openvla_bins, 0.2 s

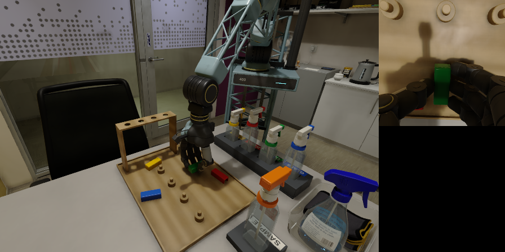R 29 137 712, -2 88 47, -56 -40 72, 19, tips 0 -22 175, 30 20 178, 0 20 178, -30 20 178. Base. Camera 508, 2 -88 -47

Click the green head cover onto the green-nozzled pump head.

142 92 114 128 128 128 8 128 128 128 128 128 128 128 128 128 128 128 128 128 128 128
